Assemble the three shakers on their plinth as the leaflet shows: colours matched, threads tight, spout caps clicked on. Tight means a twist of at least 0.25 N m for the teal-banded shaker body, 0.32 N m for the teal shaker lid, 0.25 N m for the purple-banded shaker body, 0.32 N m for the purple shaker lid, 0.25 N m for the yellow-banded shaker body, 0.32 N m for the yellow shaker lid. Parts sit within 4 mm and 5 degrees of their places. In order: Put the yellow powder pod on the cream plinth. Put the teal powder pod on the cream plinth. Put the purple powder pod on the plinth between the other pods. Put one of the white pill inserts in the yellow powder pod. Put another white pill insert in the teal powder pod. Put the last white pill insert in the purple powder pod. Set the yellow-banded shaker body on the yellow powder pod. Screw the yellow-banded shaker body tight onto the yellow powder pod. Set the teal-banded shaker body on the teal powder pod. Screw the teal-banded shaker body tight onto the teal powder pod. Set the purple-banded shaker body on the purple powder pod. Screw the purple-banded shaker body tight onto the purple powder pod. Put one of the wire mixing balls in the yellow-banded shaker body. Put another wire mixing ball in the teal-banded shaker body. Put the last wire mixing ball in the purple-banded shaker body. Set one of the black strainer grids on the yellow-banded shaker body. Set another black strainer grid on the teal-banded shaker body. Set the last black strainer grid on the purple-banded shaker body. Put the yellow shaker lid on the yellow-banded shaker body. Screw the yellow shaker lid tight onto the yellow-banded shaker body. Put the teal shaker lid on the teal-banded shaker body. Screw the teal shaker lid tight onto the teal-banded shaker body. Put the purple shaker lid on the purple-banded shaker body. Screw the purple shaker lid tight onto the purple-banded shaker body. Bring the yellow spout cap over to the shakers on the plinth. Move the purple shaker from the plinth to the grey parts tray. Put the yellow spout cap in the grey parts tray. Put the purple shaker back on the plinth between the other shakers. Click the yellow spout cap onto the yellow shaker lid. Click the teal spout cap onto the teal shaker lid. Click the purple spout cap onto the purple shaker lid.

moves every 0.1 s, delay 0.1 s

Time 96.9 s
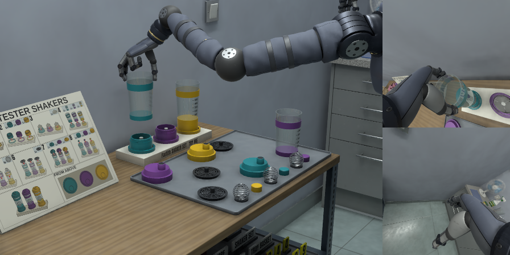C518 R641572801500600500478500598096t515488623i521606624m504606625r487607622l472604602e721554766 L457614728500600500600500490079t515500624i524405626m506406625r490457556l478458551e527590662

L500501500
L497508498500500499500
L494515496501500497500
L491522495503500495500
L490525494503499494500
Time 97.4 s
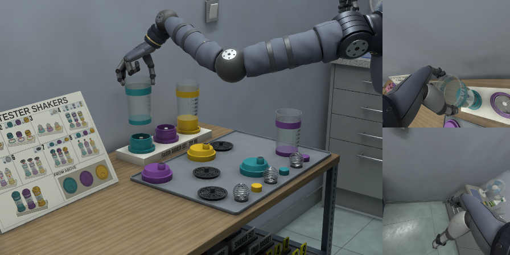C518 R641572801500600500478500598096t515488623i521606624m504606625r487607622l472604602e721554766 L454620726504600502599496490079t515500624i524405626m506406625r490457556l478458551e527592662

L491524495503500495500t500476500m501512500
L494519497502500497500
L498514498
L501508500500499500500
L503503501499492500500t500474500m500513499
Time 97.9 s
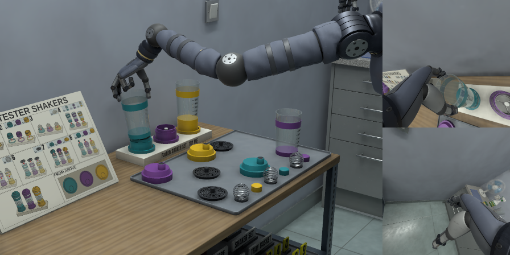C518 R641572801500600500478500598096t515488623i521606624m504606625r487607622l472604602e721554766 L452630725510599505599491491079t515500624i524405626m507406625r490457556l478458551e528594664

L505500502499484500500
L505500503498480499500
L505501503497478499500t501473499i498514501m500514499
L506500503497477502500t502471499i498515501
L508501504495477504500t502470499i498516501m500515499
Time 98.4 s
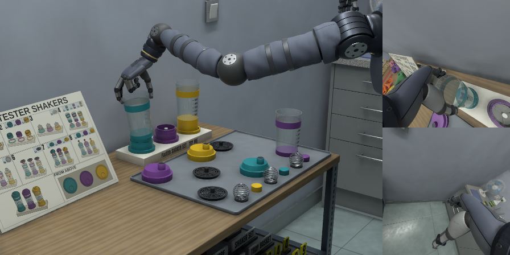C518 R641572801500600500478500598096t515488623i521606624m504606625r487607622l472604602e721554766 L454631726508600505596491528079t515500625i523405626m506406625r490457556l478458551e529596672

L509501505495477506500t502471499
L509501504496477506500
L505502502497478503500
L501501501499480501500
L500500500500488500500
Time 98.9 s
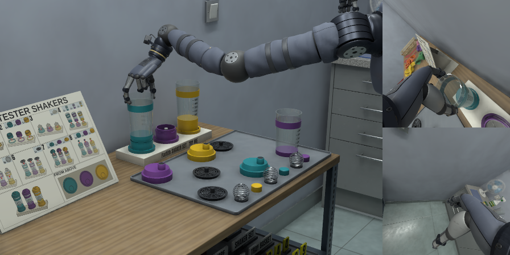C518 R641572801500600500478500598096t515488623i521606624m504606625r487607622l472604602e721554766 L457632728500600500576500565079t515500625i523405626m506406625r490457556l478458551e532595686

L500500499500496500500
hold
hold
L500500500
hold
L500501501499509500500
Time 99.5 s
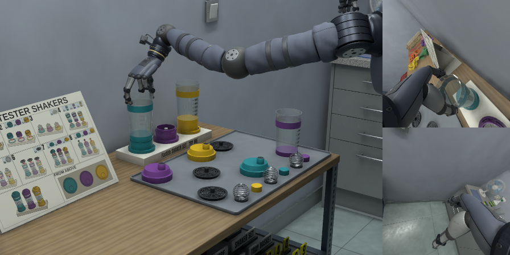C518 R641572801500600500478500598096t515488623i521606624m504606625r487607622l472604602e721554766 L457632728500600500574500568079t515500625i523405626m506407626r490457556l478458551e533594688

L499503501500525500500t501472499i499515501m501514499
L498503500500538500500e490508451
L499503499500546499500
L499504500500550499500
L500503501500551499500
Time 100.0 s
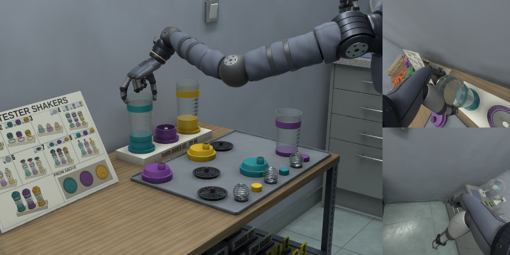C518 R641572800500600500478500598096t515488623i521606624m504606625r487607622l472604602e721554766 L457632727499600499599501514079t515500625i524406626m507407625r490457556l478458551e528596664

L500503501500550499500
L500503501501549499500t501474499i498514501m500513499
L501503501501547499500
L500503500500544499500
L500503500500541499500t500475500i499513501m501512499
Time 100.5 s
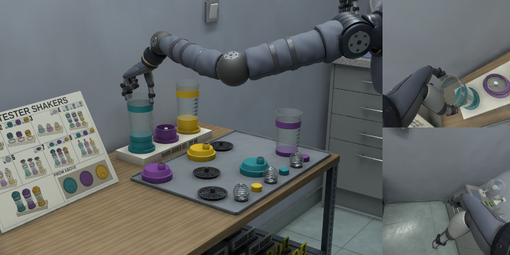C518 R641572800500600500478500598096t515488623i521606624m504606625r487607622l472604602e721554766 L456632728499600499573500431079t515500624i523405626m506406625r490457556l478458551e527591653

L501503500500536499500t500477500
L501503500499532499500i499512501m501511499
L501503500499528499500t500482501i499510501m500509500
L502501501500518499500t500493500i500504500m500504500
L502499501t500501500i500499500m500499500
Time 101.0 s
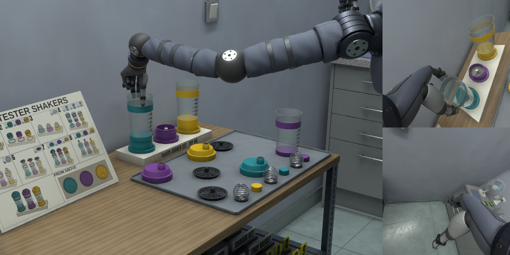C518 R641572801500600500478500598096t515488623i521606624m504606625r487607622l472604602e721554766 L456632728499600500522500402079t515500624i523405625m506406625r490457556l478458551e527590666

L501499500499502500500t500502500i500498500m500498500
Lt500503500i500497500m500497500
L501498499t500503500i500496500m500496500
L501497500500499500500t500509499i500495500m500489500r500500503l500501501
L500497500500489500500i500495500m500491500r500501504l501502505
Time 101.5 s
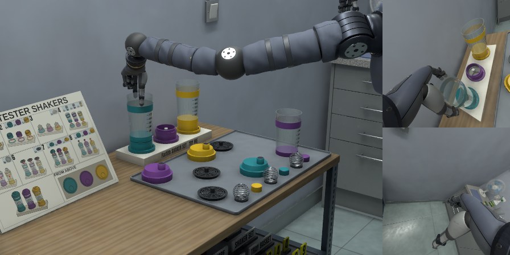C518 R641572801500600500478500598096t515488623i521606624m504606625r487607622l472604602e721554766 L457632728499600499519500402089t516505624i523400625m506402625r490457556l478458551e527590666

L499497499500478500500i500495499r500502507l500501504
L500497499500471500500r500501504l500501503
L502498501501465500500r500500503l501502503e503508477
L502499501501460500500r500500502l501502503e507522492
L500500501500456500500r500500502
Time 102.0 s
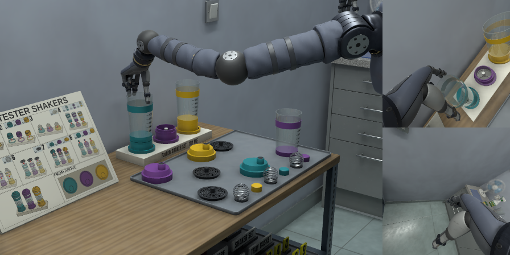C518 R641572800500600500478500598096t515488623i521606624m504606625r487607622l472604602e721554766 L457631728500600500569500428096t515512623i523394624m506394625r490459563l479462557e528595655

L499500501500453500500e503511511
L500499500500451500500r500501501l500499501
L500500500500450500500r500501501
L500500500500450501500r500501501l500499501
L501501501500450500500
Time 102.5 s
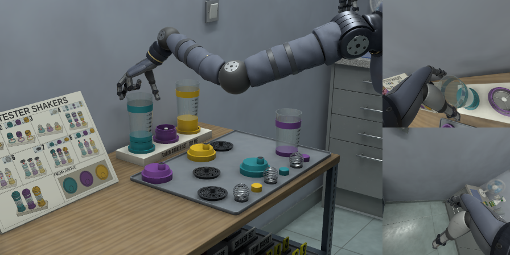C518 R641572801500600500478500598096t515488623i521606624m504606625r487607622l472604602e721554766 L456631728500600500600500501096t515512623i523394624m506394625r490460565l479461559e530600667

L501502501499452500500r500500501l500500501
L500502501499455500500t500499500i500501500m500502500
L501502501499470500500t500490501i500510501m500510500
L502501500499488499500t499489501i500513501m500512500
Lt499493500i500506500m500511500
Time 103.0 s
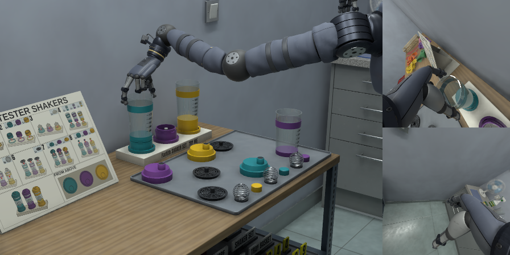C518 R641572801500600500478500598096t515488623i521606624m504606625r487607622l472604602e721554766 L456632728500600500574500567085t515504624i523404625m506403625r490460566l478461560e534595689

L501500499t500494500i501504500
L501500500500500500500t501489501i500504500r500500499l501500499
Lt501476501i500511501m500510500r500500497l501500498
Lt501468500i499514501m500514499l501500497
L500501500500512500500t501474500i499513501m500513499r500500497
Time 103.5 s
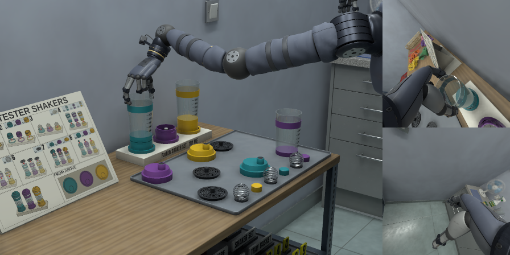C518 R641572801500600500478500598096t515488623i521606624m504606625r487607622l472604602e721554766 L457632728500600500574500568079t515500624i524406625m506405625r490460564l479461558e534595690

L500503500500528500500i499515501m500514499r500500497l501500497
L500504498500540500500r500500497
L499504499500547499500r500500497l500500498
L499504500500550499500i499514501r500500497l500500498e492498447
L500504500500551499500
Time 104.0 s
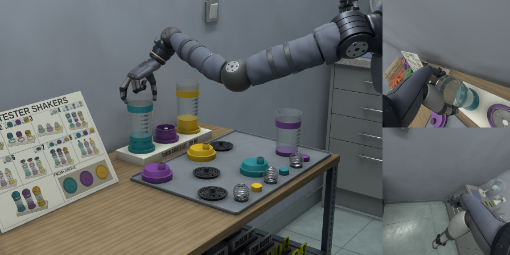C518 R641572800500600500478500598096t515488623i521606624m504606625r487607622l472604602e721554766 L456632728500600500599500511079t516500625i524406625m506406625r490460560l479461554e530600665

L500504500500550499500t499476500i499513501m500513500r500499497l500499498
L500504500500549499500
L500504500500547499500
L500504500500545499500r499499499l500499499
L500504500500542499500t500475499i499515501m501514499
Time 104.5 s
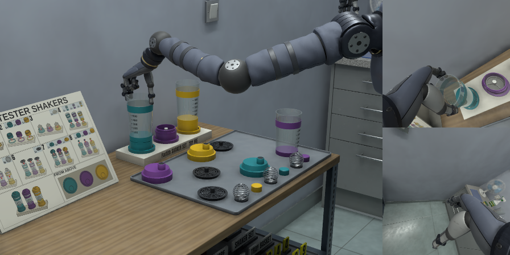C518 R641572800500600500478500598096t515488623i521606624m504606625r487607622l472604602e721554766 L457632728500600499570500428079t516500625i524406625m506405625r490459557l479460552e529596656

L500504500500536499500
L500504499500532499500t500474499r500498499l500499499
L500503500500525499500t500486501i499508501m500508500r500499500l500499500
L501501500500513500500t500499500i500501500m500501500r500501500l500501500
L501499500499504500500t500501500i500498500m500498500l500501501
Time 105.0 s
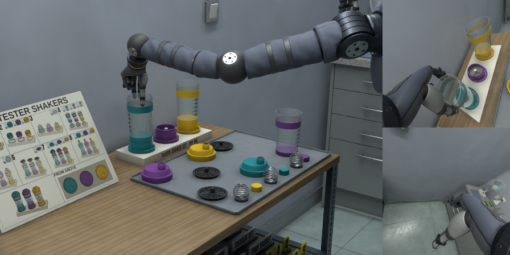C518 R641572801500600500478500598096t515488623i521606624m504606625r487607622l472604602e721554766 L456632728500600500520501402080t516501624i524406625m506406625r490457556l478458551e527592667

Lt500502500i500497500m500497500r500501500
Lt500503500i500496500m500496500
L501498500t500507500i500494500m500494500r500500502l501500501
L501497500500494500500t500509499i500492499m500491500r500501504l501501504
L500497500500483500500l501501503
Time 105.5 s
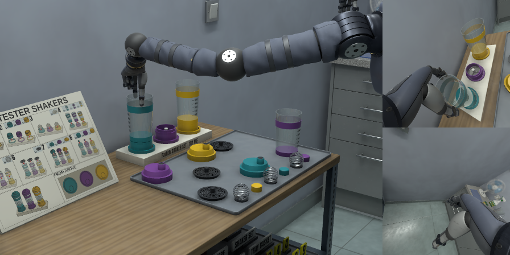C518 R641572801500600500478500598096t515488623i521606624m504606625r487607622l472604602e721554766 L457632728500600500522500402096t516509624i524397625m506397625r490459559l478460553e527592666

L500497499500474500500r500501506l501501505e503514476
L501497500500466500500e507522483
L501499501500458500500r500499503l500500504e510527493
L500500500500452500500r500500502l500500502
L500500500500450501500r500500502e506513507
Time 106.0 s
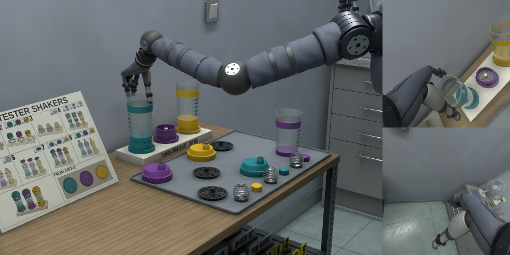C518 R641572800500600500478500598096t515488623i521606624m504606625r487607622l472604602e721554766 L457631728500600499572499431096t516512623i524394624m506394625r490460564l479461559e531602659

L500500501500450501500
L500500501500450500500
L500500501500450500500
L500501501500450500500
L501502501499452500500
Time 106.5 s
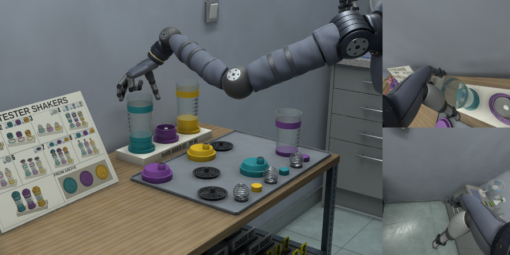C518 R641572801500600500478500598096t515488623i521606624m504606625r487607622l472604602e721554766 L456631728500600501598500518096t516512623i524394624m506394625r490460566l479461559e533604676

L501502501499455500500t500499500i500502500m500501500
L501501500499468500500t499491501i500512501m500510500
L502501500499486500500t499489501i500513501m500512500
Lt500493501i500507500m500512500
Lt500495500i499500500m500505500
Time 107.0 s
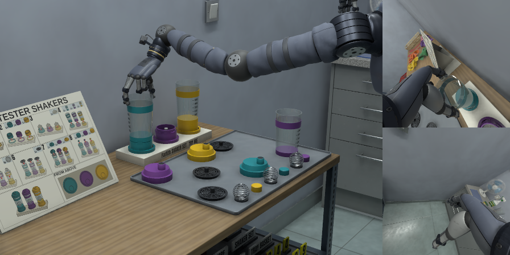C518 R641572801500600500478500598096t515488623i521606624m504606625r487607622l472604602e721554766 L457632728499600500574501568084t515503624i524405625m506404625r490460566l479461559e535597691

Lt500492501i499505501r500500499
Lt500477501i499513501m500508500r500500497l500500498
Lt501465499i499520501m500516499l501500497
Lt501465498i499520500m500517498r500500497
L500500499500503500500i499521500m500517498r500500497l501499497
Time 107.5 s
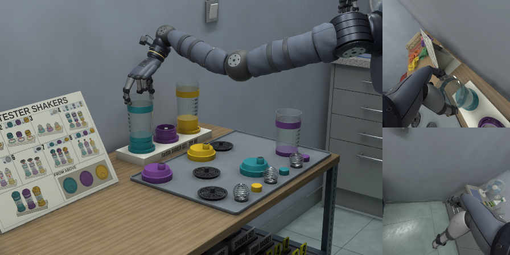C518 R641572801500600500478500598096t515488623i521606624m504606625r487607622l472604602e721554766 L457632728499600500574501567079t515500625i524406625m506406625r490460563l479461557e535597691

L500502499500518499500t501468498i499520500r500500497
L500504499500534499500t501469499i498518500m500515499r500500497l500500498
L500504499500544500500t501470499r500500497l500500498
L500504500500548500500t501472499i499516500m500513499l500500498
L499504500500550499500t500473499r500499498l500499498e494503452
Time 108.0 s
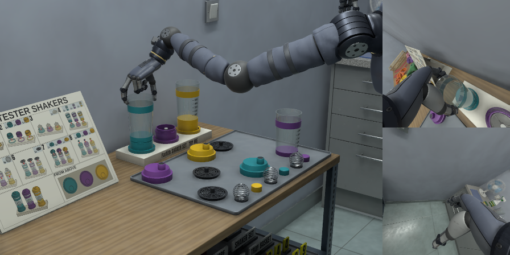C518 R641572801500600500478500598096t515488623i521606624m504606625r487607622l472604602e721554766 L457633728499600500598501521078t515500625i524407625m506407625r490460559l479460554e533605672

L499504500500551499500t500474500i499515501m500512500r500499498
L500504500500551499500t500476500i499514501m500511500l500499499
L500504500500550499500t499478501i499513501m500510500r500499499l500499499
L500504500500548500500t499479501i499513501m501510500
L500504499500546500500r499499499l500499499
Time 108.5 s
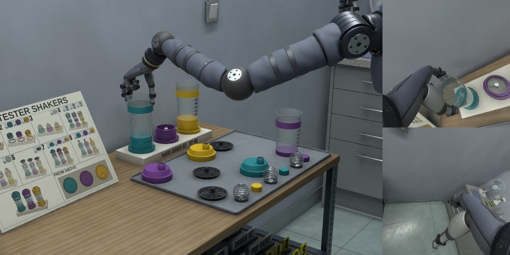C518 R641572801500600500478500598096t515488623i521606624m504606625r487607622l472604602e721554766 L457633728500600499575500434079t515501624i524406625m506406625r490459557l478459551e531602659

L499504499500541499500t500475500i499515501m500511500r499499499
L499504500500535499500t500472499i498517500m500514499r499498499
L500503500500528499500t500481501i499511501m500509500r500499500
L500501500500516499500t500496500i500502500m500502500r500501500
L500500500t500501500i500499500m500499500
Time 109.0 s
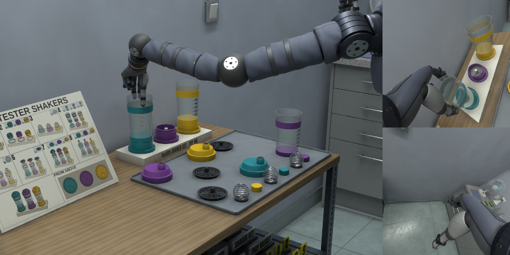C518 R641572801500600500478500598096t515488623i521606624m504606625r487607622l472604602e721554766 L457633728499600500521500402079t515501625i524406625m506406625r490457556l478458551e528593669

Lt500502500i500497500m500497500r500501500
L501499499t500503500i500496500m500496500
L501498500t500505500i500494500m500494500r500500501l500501501
L500497501500496500500t500508499i499494500m500490500r500502503l500500503
L500497501500484500500i499495500r500501506l500501503e503514487
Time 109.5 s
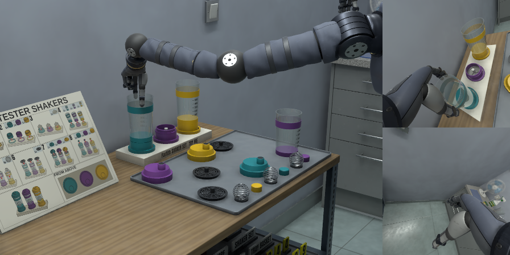C518 R641572801500600500478500598096t515488623i521606624m504606625r487607622l472604602e721554766 L457632728500600500520500402092t515507624i525399625m506400625r490459557l478459551e528593669

L500497499500472500500i499496499r500501504l501502506
L501498499500462500500r500500503l501502504e509527483
L500498499500455500500t500501500r500499504l500500503
L500499500500451500500l500500502e508518499
L500499501500450501500r500499503
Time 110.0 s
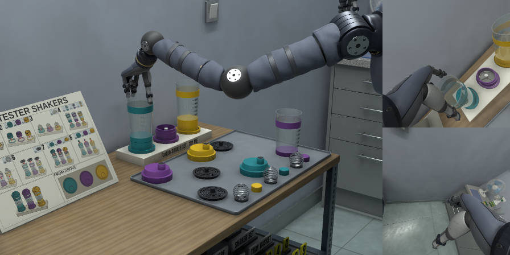C518 R641572800500600500478500598096t515488623i521606624m504606625r487607622l472604602e721554766 L456631727500600500575499433096t515512623i523396625m506394625r490460564l478460557e532605662

L501501502500449501500r500500502l501501502
L500500501500450500500
L500500501500450500500
L500501501499450500500
L501502501499452500500
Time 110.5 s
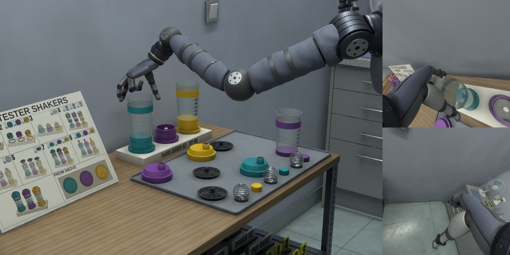C518 R641572801500600500478500598096t515488623i521606624m504606625r487607622l472604602e721554766 L456632728500600501598500522096t516512623i523396625m506394625r490460566l479461560e534605679

L501502501499456500500t499496501i500502500m500503500
L501502500499472500500t499487501i500510500m500511500
L501501500499489500500t500486501i501510500m500512500
L501501499t500493501i501496499m500505500
Lt501490503i500498501r500500499l500500499
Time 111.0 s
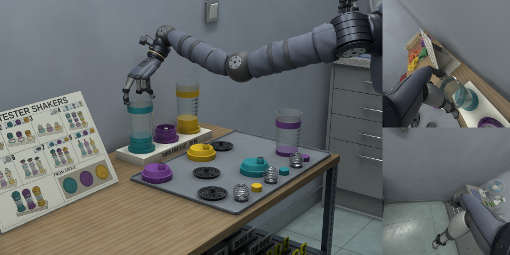C518 R641572801500600500478500598096t515488623i521606624m504606625r487607622l472604602e721554766 L456632728499600500573501568085t515504625i524404625m506403625r490460566l479461560e536598693

Lt500481502i499507502m500508500r500500497l500500497
Lt501466501i498518503m500516500
L501501500500501499500t501464500i499518503m500518500r500500497l501500497
L500503500500514499500t501463498i499518503m500520499r500500497l501499498
L500506500500530499500i499520503m500521499l501499498
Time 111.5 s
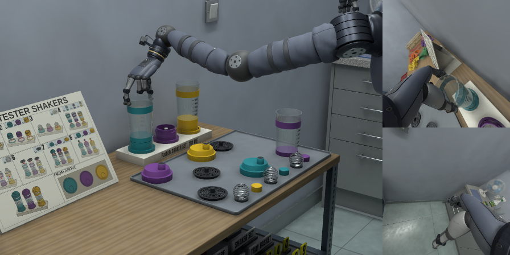C518 R641572801500600500478500598096t515488623i521606624m504606625r487607622l472604602e721554766 L457632728500600500576501566080t515497627i524401626m506403626r490460563l479461556e536600690

L500508499500541499500i498521503r500500497l500500498
L500509499500546499500l500500498
L499509499500548498500r500499497l500500498
L499510500500548498500
L499511500500548498500t500463498r500499498l500499498
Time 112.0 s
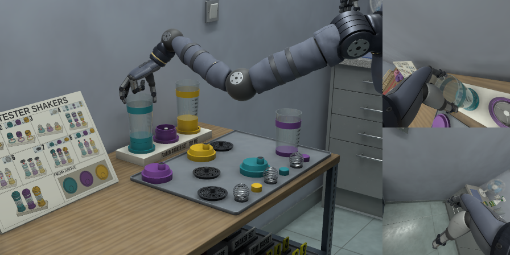C518 R642572800500600500478500598096t515488623i521606624m504606625r487607622l472604602e721554766 L457633728499600500600501492080t515498626i524401626m506404626r490459559l479460553e534608667

L500512499499548498500
L499512499499548498500r500499498
L498512499499548498500
L498513499499548498500
L498513500499546498500
